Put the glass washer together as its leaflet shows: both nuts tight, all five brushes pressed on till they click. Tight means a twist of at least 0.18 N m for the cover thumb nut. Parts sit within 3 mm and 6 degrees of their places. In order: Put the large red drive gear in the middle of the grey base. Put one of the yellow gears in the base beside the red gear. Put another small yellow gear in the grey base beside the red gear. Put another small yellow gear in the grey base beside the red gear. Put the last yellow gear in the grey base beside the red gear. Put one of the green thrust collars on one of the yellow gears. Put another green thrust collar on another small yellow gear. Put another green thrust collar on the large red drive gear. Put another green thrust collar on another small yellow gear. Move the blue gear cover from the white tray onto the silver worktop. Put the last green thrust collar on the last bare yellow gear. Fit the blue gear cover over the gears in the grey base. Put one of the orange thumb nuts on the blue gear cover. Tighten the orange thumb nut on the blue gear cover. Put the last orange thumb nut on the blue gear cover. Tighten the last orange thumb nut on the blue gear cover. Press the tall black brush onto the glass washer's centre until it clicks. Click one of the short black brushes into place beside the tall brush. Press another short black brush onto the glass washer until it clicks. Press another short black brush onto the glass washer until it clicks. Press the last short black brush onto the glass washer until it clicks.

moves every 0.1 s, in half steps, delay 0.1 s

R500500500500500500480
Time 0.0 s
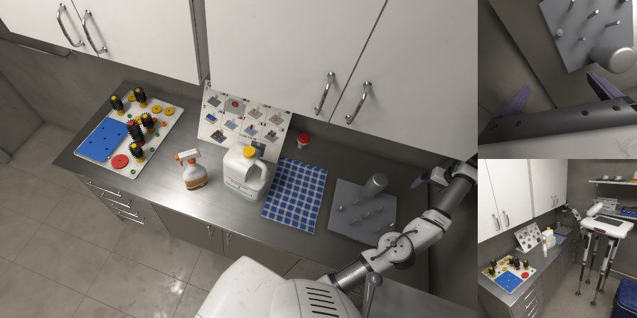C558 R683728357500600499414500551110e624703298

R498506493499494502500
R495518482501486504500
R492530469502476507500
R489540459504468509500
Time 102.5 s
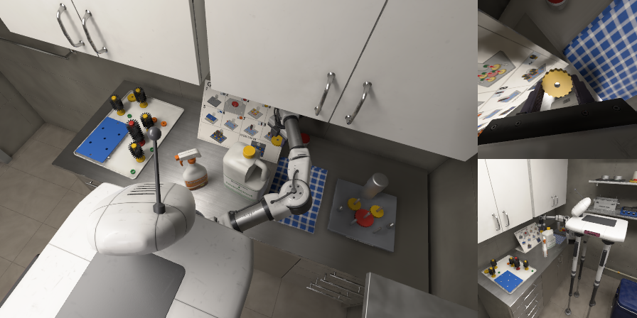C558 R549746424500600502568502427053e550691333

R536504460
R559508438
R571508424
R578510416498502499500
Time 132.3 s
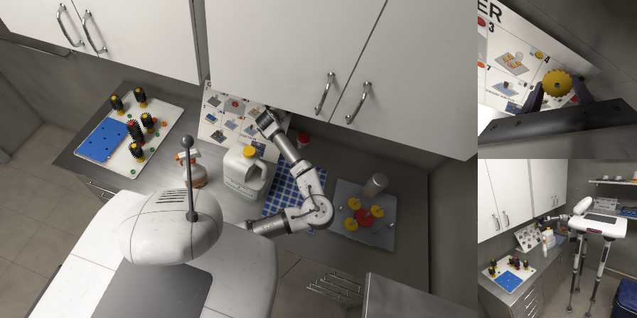C558 R546726445527565571581445519053e564688320

B500488500
B500491500
B500493500
hold
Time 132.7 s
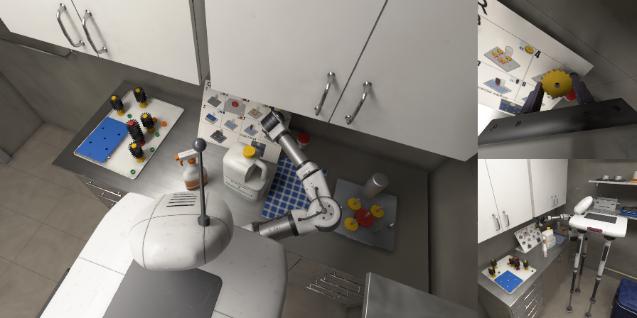C558 R550726444527565571581445519053e569688318

hold
hold
hold
hold
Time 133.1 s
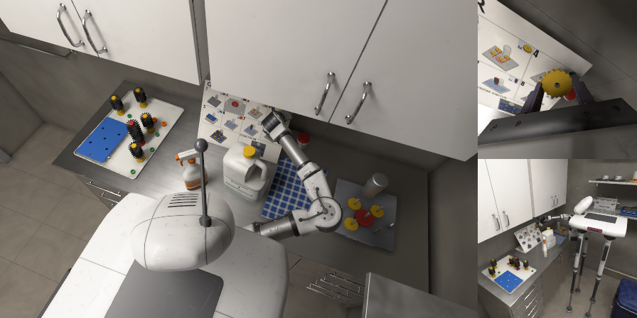C558 R550726444527565571581445519053e570688318

R521504483497502503500
R545508467492502506500
R569512447489504509500
R582516436487504511500
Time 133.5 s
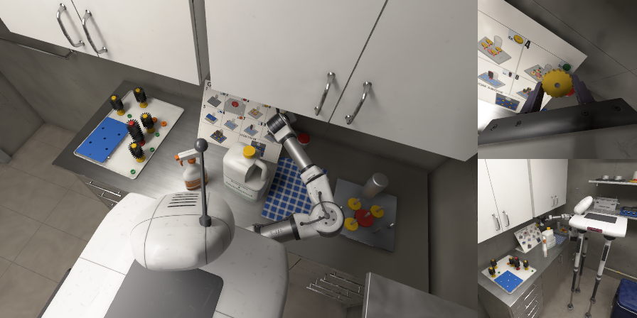C558 R556727439526568568583448520053e571689315

R589518427485504510500
R589518427483504510500
R588520425483502508500
R584522422483500508500
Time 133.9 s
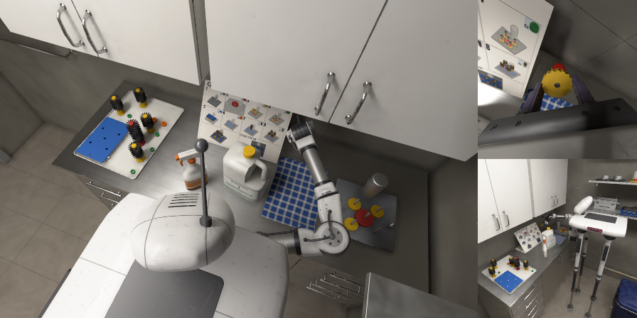C558 R574730425522577560587457523053e573692302

R581524419481498507500
R578526416482496505500
R574526415481492503500
R572528412481490503500
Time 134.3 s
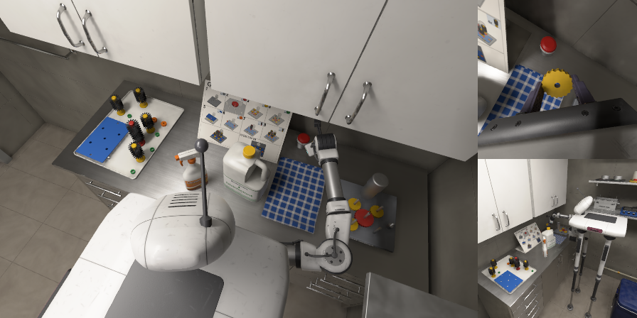C558 R590735408518584551588464530053e573696290

R571528410480490505500
R571528410480490505500
R571528410481490503500
R570528412479490502500
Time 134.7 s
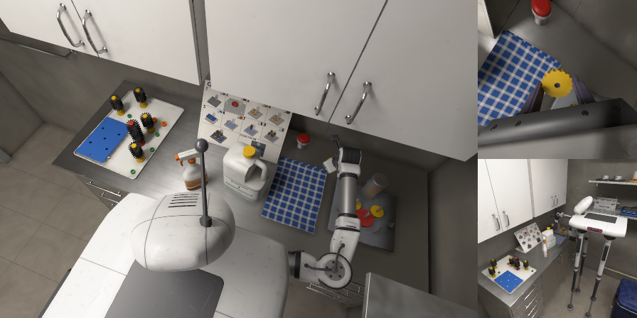C558 R604741391511591540587471541053e573699281

R571528410479490502500
R571526410481490503500
R571528410481490503500
R571528410481490503500
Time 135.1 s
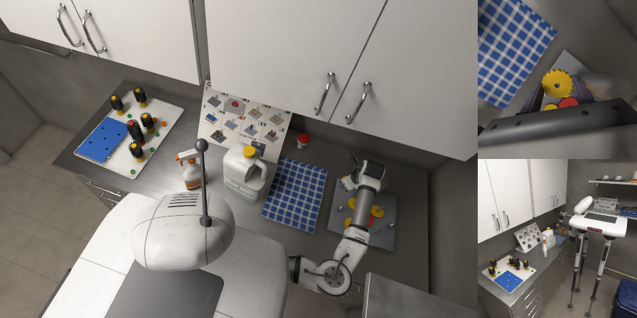C558 R619746372507596528584480551053e572701277

R570528412481490503500
R571528410481490503500
R571526410479490502500
R569526409479490502500
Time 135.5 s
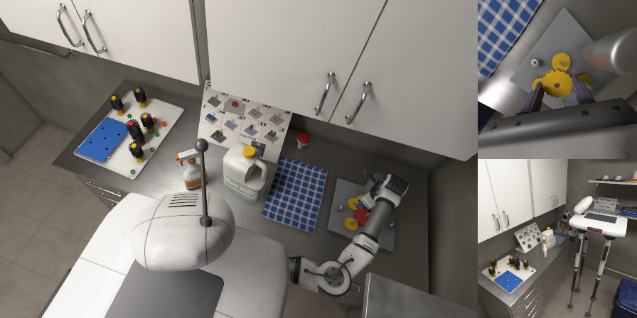C558 R633751354502599515580489559053e572703277

R567524415481490501500
R562524420483492501500
R545522442487494501500
R529520464492496500500
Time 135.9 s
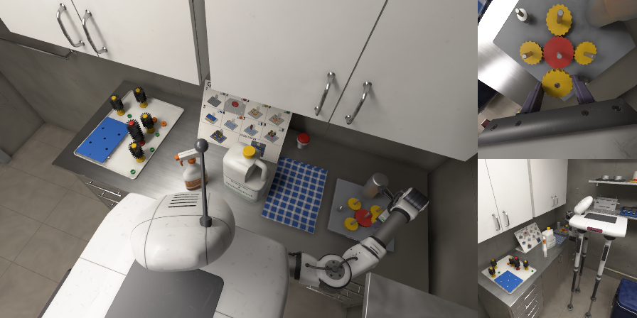C558 R646756337500600503576498565053e574704281

R512512487
R505506495
hold
R500500500
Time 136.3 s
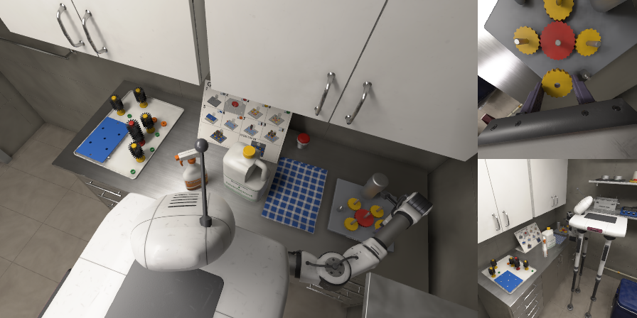C558 R649758334500600500575500566053e574706283

hold
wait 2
R499508502
R498518501498500501500
R498530501
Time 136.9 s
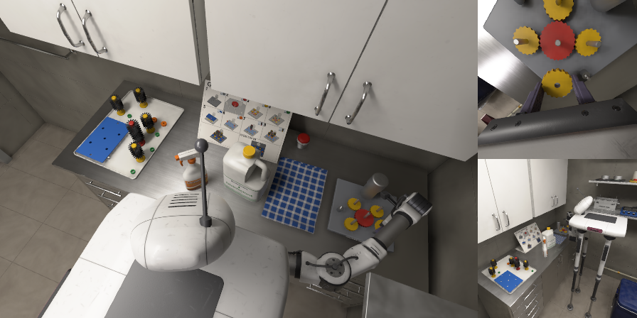C558 R649759335500600500575500566053e574706283

R498538499
R500554500
R500564500
R498562499
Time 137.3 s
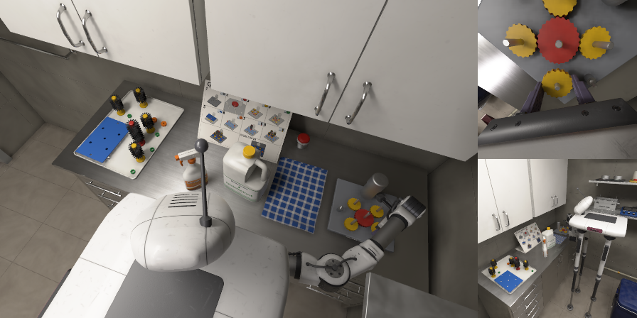C558 R649768335500600499575501566053e575709282

R498546499
R498526499
hold
hold
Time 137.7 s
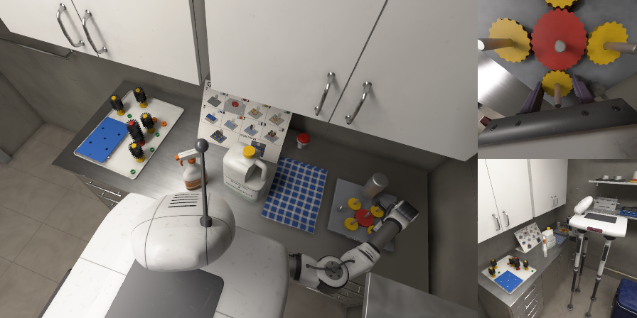C558 R649776334500600499575500566053e575714282

R500500500
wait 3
R500500500500500500512
hold
R498500499
hold
hold
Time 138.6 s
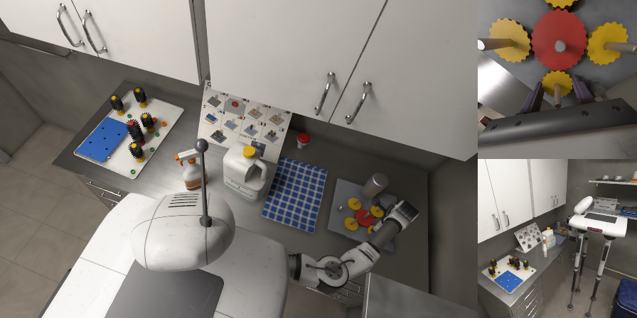C558 R648776334500600499575501566061e575714282

hold
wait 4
R500474500
R498446499500500500467
R491424493502508501500
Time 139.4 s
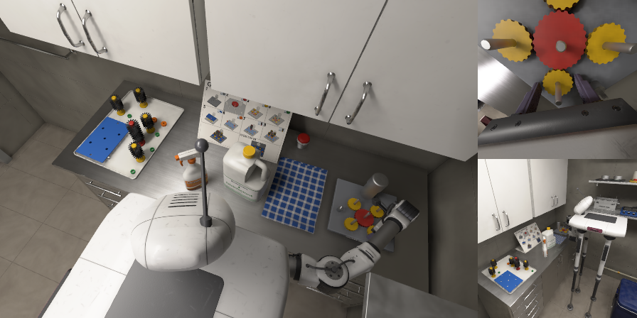C558 R648773334500600499575501566065e575714282

R483420487501518502500
R475424478501528504500
R468432474500534506500
R464438473500538506500
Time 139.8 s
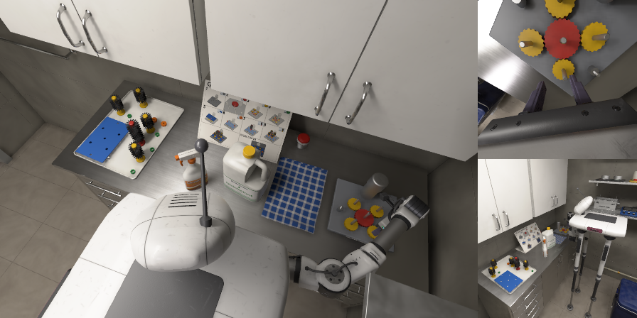C558 R644758331498600500584502555040e573706278

R464438473503540505500
R464438471502540507500
R466436472500538506500
R466438474500538506500
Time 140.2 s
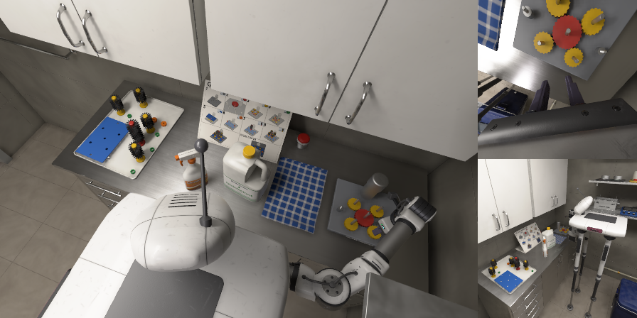C558 R637745326495600502595504530032e569699270

R465440476503536505500
R473452478501530504500
R482466484501520504500
R490484493
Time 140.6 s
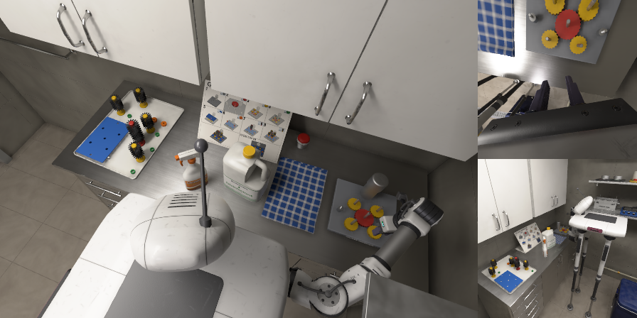C558 R632735321493600504599506509032e565692264

R497494497499504502500
hold
hold
hold
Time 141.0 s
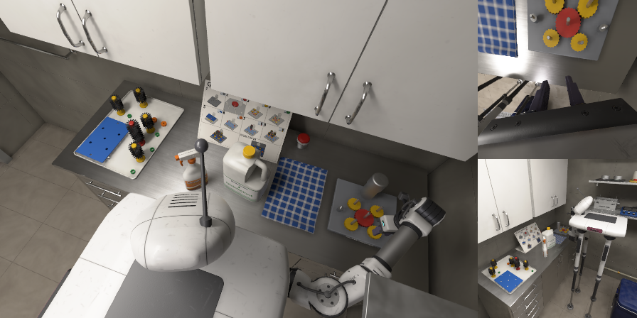C558 R630733320492600504600508504032e564691264

hold
B499503501
B499507502
B498511502
B497514503
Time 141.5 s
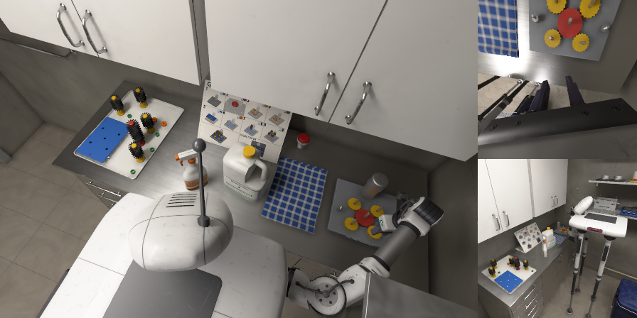C558 R628733321492600504600508504032e563691264

B496517504
B496520505
B495524506
B494527507
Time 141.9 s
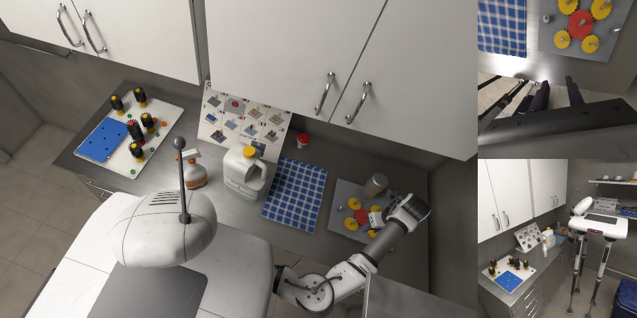C558 R620733324492600504600508506032e556691266

B493530508
B493532508
B493535508
B492538509
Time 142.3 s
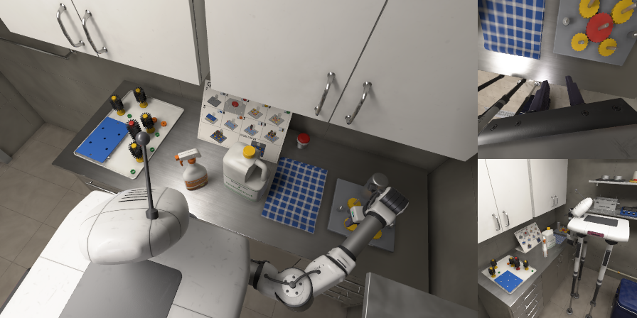C558 R606733328492600504599508508032e544691269

B491540510
B491542511
B491543511
B490545511
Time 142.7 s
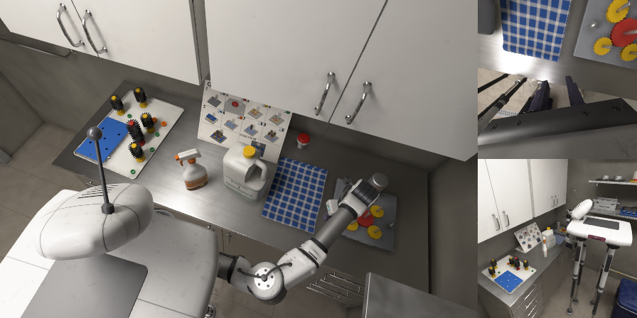C558 R587733333492600504599508511032e527691272

B490546511
B490547511
B490548512
B489548512
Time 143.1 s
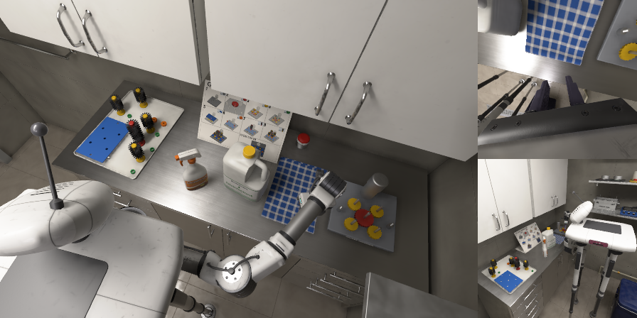C558 R565733339492600503599508514032e507691276

B489548512
B489548512
B489548512
B490548512
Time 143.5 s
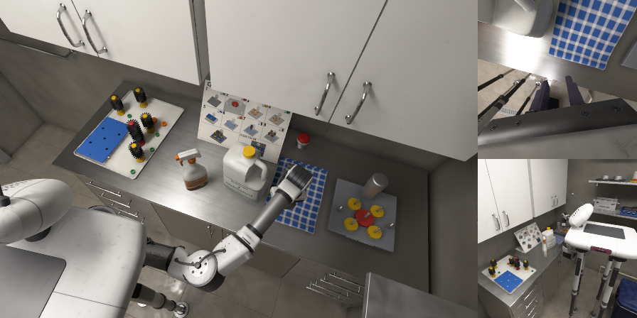C558 R541733344491600503598508517032e486691278

B490547511
B490545511
B490543511
B491542511
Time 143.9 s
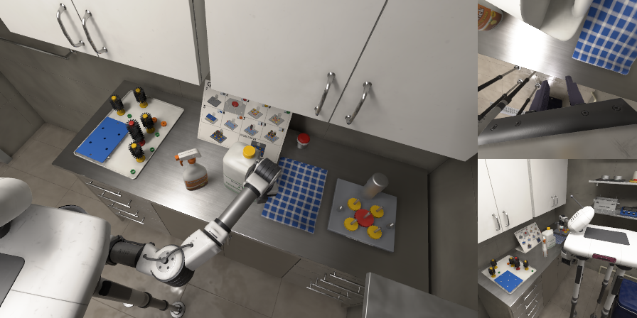C558 R519733348491600503598508520032e465691281

B492540510
B492538509
B492536508
B493533508
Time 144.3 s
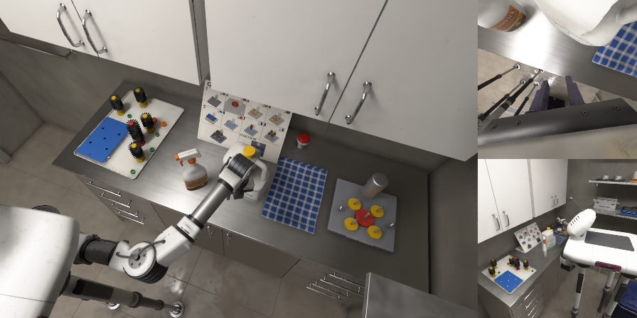C558 R500733350491600502597508523032e448691282

B494530508
B494527507
B494524506
B495521505
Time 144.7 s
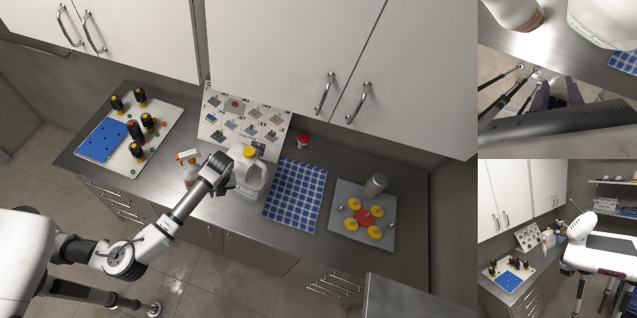C558 R485733352491600502597508525032e434691283

B496518504
B497515503
B498511503
B499507502
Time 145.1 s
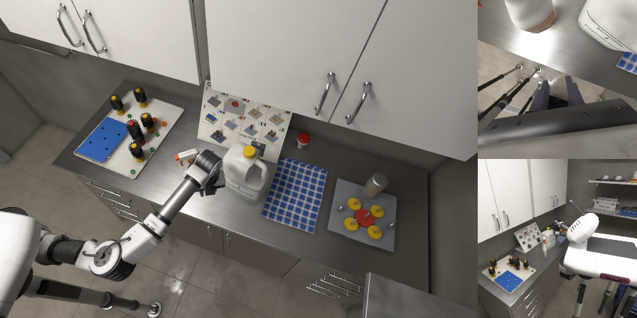C558 R477733353491600502596508526032e426691283

hold
hold
hold
hold
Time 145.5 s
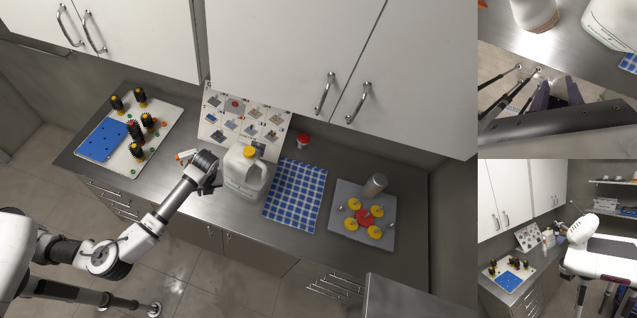C558 R476733353491600502596508526032e424691283

hold
R478494506499510502500
R454490514499520502500
R430482522499530504500
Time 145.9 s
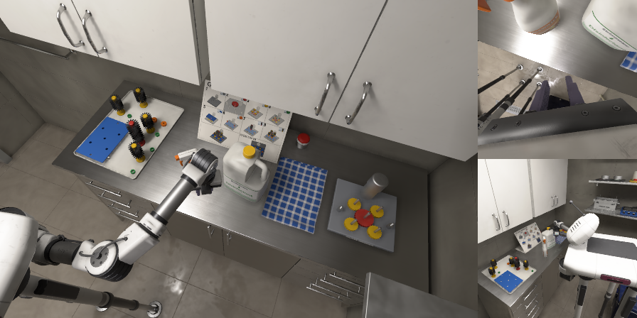C558 R474733353491600502597508524032e424690282

R416478524498534506500
R409478527498538506500e489486480
R409480529498540506500e494496484
R410484531496540507500e496494493
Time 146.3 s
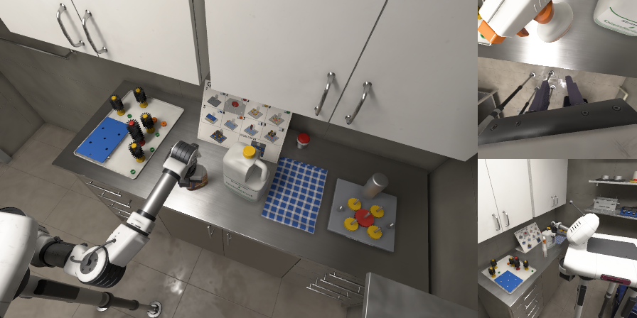C558 R456729359489599504599511498032e421686278

R414486534495540509500e499498502
R420490540495540509500e505506512
R426494542495538509500e505500518
R429498545495538511500
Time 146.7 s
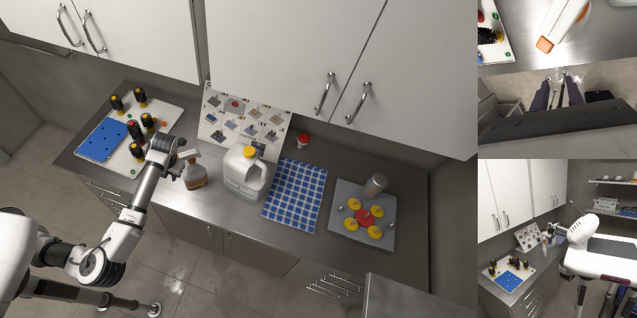C558 R439726366486599504594515470032e421686278

R433500548493538510500e506496531
R434502550493538510500e513510537
R436504551493538510500e511506536
R439506554493538510500
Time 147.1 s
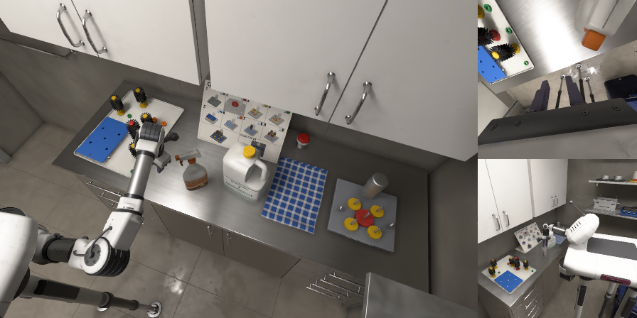C558 R426726375480598504582518445032e422686284

R443510557493538510500
R449520565493538510500e513516556
R459532574492538508500e517528565
R468546585492538508500
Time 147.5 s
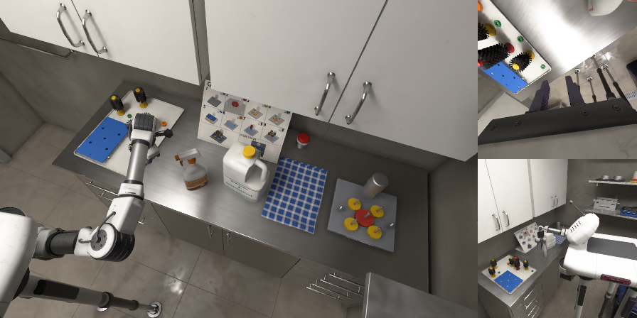C558 R414729387475597504563519425032e423685293

R474552592492538508500
R479560596490538507500
R485564598490536507500
R487566598490536506500
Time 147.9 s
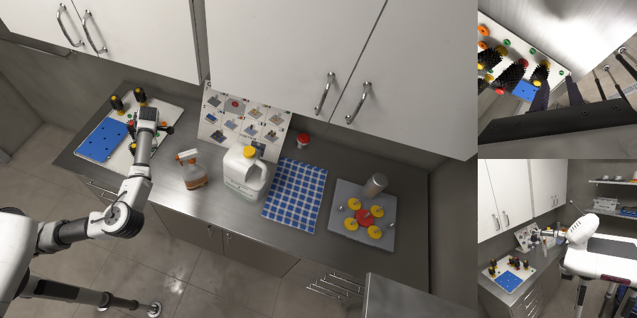C558 R409740406472596504540516410032e425690310

R487564598490536506500
R487564598490536506500
R487566600490538506500
R487566600490538506500
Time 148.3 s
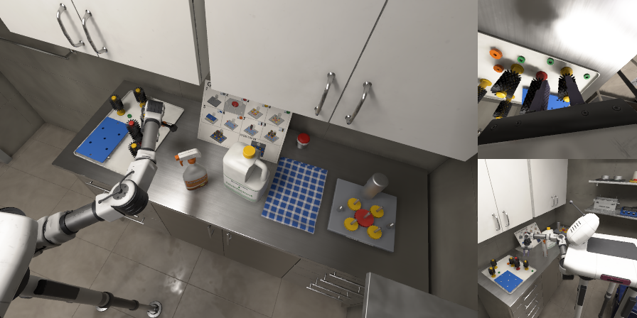C558 R406753425469595504515509402032e423696330

R487566598492536506500
R490564597492536506500
R489562590492534506500
R491552568493526502500
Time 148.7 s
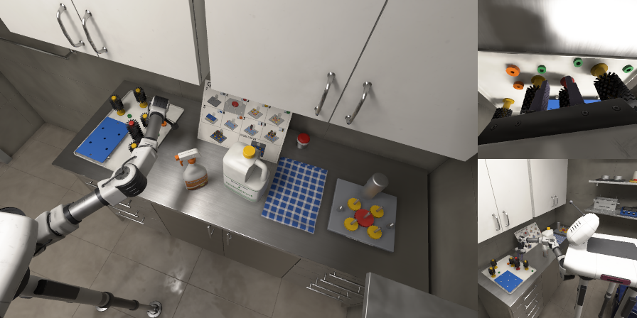C558 R403766445466594506489503401032e416704349

R497542541496516501500
R501522517
hold
hold
